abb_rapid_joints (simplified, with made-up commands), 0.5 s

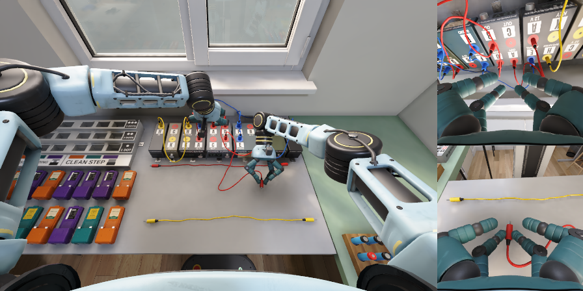R joints 70 15 -105 43 119 -109 -59, 394 -160 61, -81 5 -59, 6 100 0, 32, tips 19 -24 109, 19 24 109, -19 9 131, -19 -15 133. L joints 101 21 -110 92 72 -60 -21, 577 27 197, 47 -9 -88, 17 98 -1, 32, tips 19 24 109, 19 -24 109, -19 -16 131, -19 16 131. Torso joints 724. Base. Head 0 53. Camera 129 0 636, 60 0 -80, 0 -100 0
T_ROB_R: MoveAbsJ [70.0,15.2,-104.7,43.2,118.9,-108.8,-58.9], v10, fine, tool0;
T_ROB_R: g_MoveTo 32.0;
T_ROB_R: Set_thumb [18.6,-24.0,109.1];
T_ROB_R: Set_index [18.6,24.2,109.2];
T_ROB_R: Set_middle [-18.6,9.3,130.7];
T_ROB_R: Set_ring [-18.6,-14.7,132.8];
T_ROB_L: MoveAbsJ [100.8,20.9,-110.2,91.9,72.1,-59.9,-20.8], v10, fine, tool0;
T_ROB_L: g_MoveTo 31.9;
T_ROB_L: Set_thumb [18.6,24.0,109.2];
T_ROB_L: Set_index [18.6,-24.1,109.0];
T_ROB_L: Set_middle [-18.6,-15.7,131.1];
T_ROB_L: Set_ring [-18.6,15.8,131.1];
Set_torso [724.3];
Set_base [0.0,0.0,0.0];
Set_head [0.0,53.0];

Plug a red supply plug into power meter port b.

T_ROB_R: MoveAbsJ [83.9,30.2,-101.9,73.8,111.7,-95.8,-54.2], v300, fine, tool0;
T_ROB_R: g_MoveTo 31.7;
T_ROB_R: Set_thumb [18.6,-24.2,109.3];
T_ROB_R: Set_index [18.6,23.8,109.3];
T_ROB_R: Set_middle [-19.6,1.6,128.0];
T_ROB_R: Set_ring [-23.6,-7.0,130.2];
T_ROB_L: MoveAbsJ [100.8,20.9,-110.2,92.0,72.1,-59.9,-20.7], v10, fine, tool0;
T_ROB_L: g_MoveTo 32.0;
T_ROB_L: Set_index [18.6,-24.3,109.1];
T_ROB_L: Set_middle [-18.6,-15.5,130.7];
T_ROB_L: Set_ring [-18.6,16.0,130.5];
Set_base [0.1,0.0,0.0];
